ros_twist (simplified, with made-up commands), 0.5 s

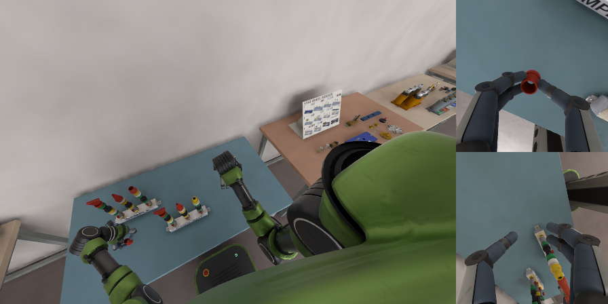R 435 -171 1072, -12 4 -99, -94 31 13, 45, tips 0 -32 145, 12 31 147, -12 31 147. L 427 383 891, -5 13 -99, 34 -93 -13, 16, tips 0 16 143, 12 -17 146, -12 -18 146. Base. Camera 101 -31 1788, 55 -26 -79, -43 -90 0

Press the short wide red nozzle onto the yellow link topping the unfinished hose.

right_twist: {linear: {x: 0.000, y: 0.000, z: 0.000}, angular: {x: 0.00, y: 0.00, z: 0.00}}
right_gripper: {position: 0.045}
right_thumb: {thumb_x: 0.000, thumb_y: 0.000, thumb_z: 0.000}
right_index: {index_x: 0.000, index_y: 0.000, index_z: 0.000}
right_middle: {middle_x: 0.000, middle_y: 0.000, middle_z: 0.000}
left_twist: {linear: {x: 0.011, y: -0.037, z: 0.115}, angular: {x: 0.00, y: 0.00, z: -0.06}}
left_gripper: {position: 0.001}
left_thumb: {thumb_x: 0.000, thumb_y: 0.000, thumb_z: 0.000}
left_index: {index_x: 0.000, index_y: 0.000, index_z: 0.000}
left_middle: {middle_x: 0.000, middle_y: 0.000, middle_z: 0.000}
cmd_vel: {linear: {x: 0.000, y: 0.000}, angular: {z: 0.000}}
